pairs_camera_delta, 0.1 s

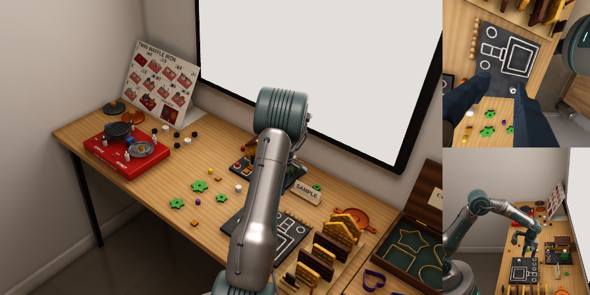R 158 161 1349, -21 88 42, -62 21 -75, 48. Base. Camera 1139, 0 -77 -63

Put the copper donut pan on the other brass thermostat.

position x=+34 y=-5 z=+6 rotation rx=+0.0 ry=-5.5 rz=-4.5 grip=+3 | base forward=+0 left=+0 turn_left=+0.0
